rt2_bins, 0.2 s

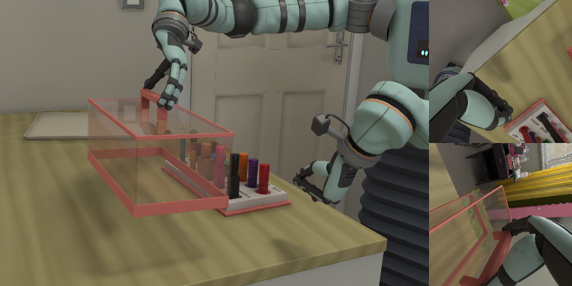R 678 -243 1033, 48 -15 -86, 30 95 0, 81, tips 14 -15 100, 18 94 102, 3 93 104. L 541 -35 916, -18 -95 -25, -2 -25 97, 0, tips 10 -33 104, 18 -38 104, 3 -42 105. Base. Camera 1196 425 1195, -68 -68 -27, -72 70 4

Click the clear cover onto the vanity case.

0 95 118 143 127 128 129 0 128 128 128 128 128 128 128 128 128 128 128 128 128 128 128 255 128 128 128 128 128 128 128 128 128 128 128 128
